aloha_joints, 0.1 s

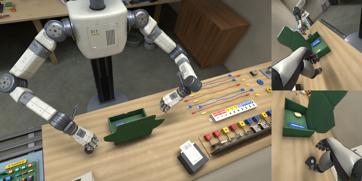R joints 37 54 -54 102 70 -50 -14, 522 -215 93, 0 1 -100, 65 76 1, 70, tips 15 4 124, 21 89 126, 4 89 126, -12 90 122, -27 90 109. L joints 31 46 -24 94 88 -90 -65, 491 262 157, 0 0 -100, 1 100 0, 23, tips 15 -28 124, 21 -65 125, 4 -66 125, -13 -66 122, -27 -69 110. Torso joints 758. Base. Camera 874 -139 1002, -52 26 -81, 35 93 7
[0.541, 0.798, -0.427, 1.649, 1.529, -1.579, -1.129, 0.24, 0.015, -0.028, 0.124, 0.021, -0.065, 0.125, 0.004, -0.066, 0.125, -0.013, -0.066, 0.122, -0.027, -0.069, 0.110, 0.647, 0.950, -0.934, 1.779, 1.215, -0.872, -0.242, 0.73, 0.015, 0.004, 0.124, 0.021, 0.089, 0.126, 0.004, 0.089, 0.126, -0.012, 0.090, 0.122, -0.027, 0.090, 0.109, 0.758, 0.000, 0.000, 0.000]

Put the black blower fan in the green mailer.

[0.540, 0.799, -0.426, 1.650, 1.530, -1.579, -1.128, 0.24, 0.015, -0.027, 0.124, 0.021, -0.065, 0.125, 0.004, -0.066, 0.126, -0.013, -0.066, 0.122, -0.027, -0.069, 0.110, 0.634, 0.934, -0.925, 1.703, 1.170, -0.834, -0.199, 0.73, 0.014, 0.004, 0.124, 0.021, 0.089, 0.126, 0.004, 0.088, 0.126, -0.012, 0.090, 0.122, -0.028, 0.092, 0.108, 0.758, 0.000, 0.000, 0.000]
